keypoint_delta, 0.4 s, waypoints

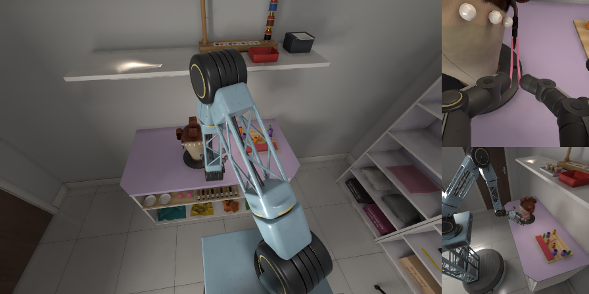R -60 802 662, -10 53 84, 99 0 12, 10, tips 0 -18 175, 30 94 176, 0 15 177, -30 98 176. Base. Camera 938, 0 74 67, 100 0 0

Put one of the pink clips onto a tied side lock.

R493502508517496505497495502t500511495i500500500m500484493r500500500 B500500500
